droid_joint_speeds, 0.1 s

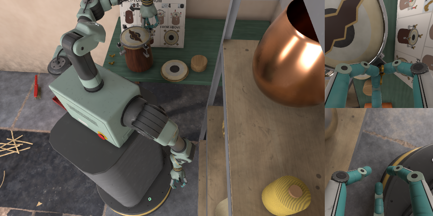R joints 17 20 -109 40 -135 47 117, 88 -314 333, -34 -25 -91, -28 95 -15, 36, tips 0 -26 146, 22 13 147, -22 13 147. L joints 96 28 -89 66 -127 119 54, 609 215 990, -1 0 -100, 56 83 0, 8, tips 0 17 132, 8 -4 129, -5 -9 130. Torso joints 336. Base. Camera -223 -482 1839, 42 33 -85, 56 -83 -4

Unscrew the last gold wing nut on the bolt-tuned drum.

[0.00, 0.00, 0.00, 0.00, 0.00, 0.00, 0.00, 0.75, 0.000, 0.000, 0.000, 0.000, 0.000, 0.000, 0.000, 0.000, 0.000, -0.13, 0.00, 0.27, 0.01, -0.30, 0.17, 1.99, 1.00, 0.000, 0.000, 0.000, 0.000, 0.000, 0.000, 0.000, 0.000, 0.000, 0.001, 0.000, 0.000, 0.00]
